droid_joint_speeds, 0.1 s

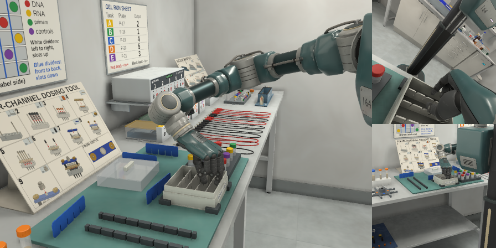R joints 70 48 -86 91 115 -96 -113, 409 -161 61, -9 4 -99, -91 41 10, 8, tips 15 31 125, 16 64 126, 6 44 74, -10 40 66, -21 39 60. Torso joints 695. Camera 420 603 439, 6 -96 -28, -100 -6 -2

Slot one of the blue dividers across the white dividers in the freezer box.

[0.39, -0.12, -0.02, -0.35, 0.25, -0.22, 0.07, 0.83, 0.000, 0.000, 0.000, 0.000, 0.000, 0.000, 0.000, 0.000, 0.000, 0.000, 0.000, 0.000, 0.000, 0.000, 0.000, -0.001]
